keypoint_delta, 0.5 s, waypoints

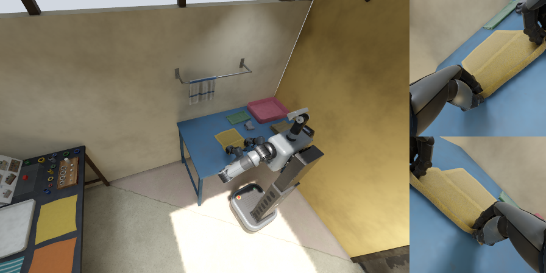R 501 1445 1151, -3 100 6, -57 -6 82, 0, tips 17 42 123, 25 59 124, 6 58 124, -13 54 121. L 320 1443 1051, -2 100 7, 39 7 -92, 1, tips 17 -41 123, 25 -58 124, 6 -59 125, -13 -53 121. Base. Camera 1469, 3 75 66, 100 -5 0

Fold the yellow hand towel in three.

R494457510500501500500500500t506537478i498479491m500487494r500500499 L494455509498500506501500497t506464479i498520490m500513494r499499500 B500500500
